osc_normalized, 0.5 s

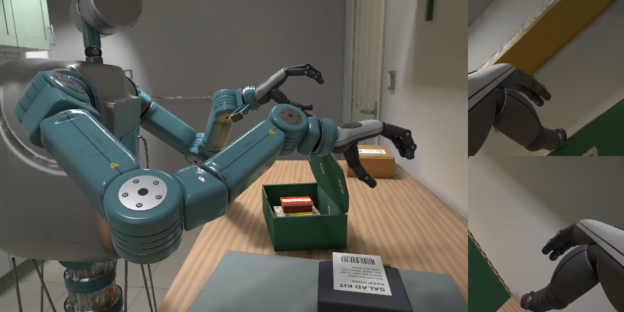R 661 -246 1057, 64 6 -77, 77 4 64, 67, tips 15 6 124, 21 88 125, 4 88 125. L 580 -20 1184, 89 -26 -37, -35 10 -93, 51, tips 16 -18 124, 21 -83 125, 5 -83 125. Base. Camera 336 -879 1230, 6 98 -21, 100 -7 -4

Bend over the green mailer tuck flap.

[0.000, 0.000, 0.000, 0.000, 0.000, 0.000, -0.40, 0.000, 0.000, 0.000, 0.000, 0.000, 0.000, 0.000, 0.000, 0.000, -0.122, 0.001, -0.341, 0.001, 0.045, -0.005, -0.46, -0.002, 0.045, 0.001, 0.000, 0.000, 0.000, 0.000, 0.000, 0.000, 0.000, 0.000, 0.000]
